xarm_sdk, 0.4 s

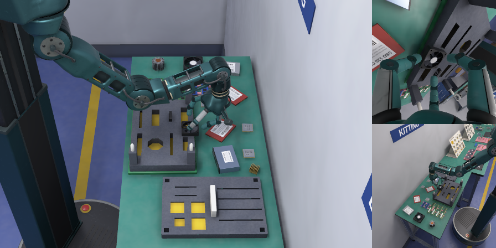R 400 273 85, -51 -21 -84, -77 -32 55, 62, tips 0 -39 152, 34 20 152, -34 20 152. Base. Camera 808 -923 1351, -24 66 -71, 93 36 1
arm.set_servo_cartesian([399.8, 272.5, 85.0, 146.6, -0.1, -67.7])
arm.set_gripper_position(355)
arm.move_thumb(0.0, -38.9, 152.2)
arm.move_index(34.1, 19.7, 152.2)
arm.move_middle(-33.9, 19.6, 152.2)
base.move(0.0, 0.0, 0.0)

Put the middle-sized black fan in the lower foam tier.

arm.set_servo_cartesian([397.5, 272.0, 61.6, 136.5, 0.2, -67.7])
arm.set_gripper_position(350)
arm.move_thumb(0.0, -39.3, 152.2)
arm.move_index(33.1, 19.7, 152.2)
arm.move_middle(-33.5, 19.7, 152.1)
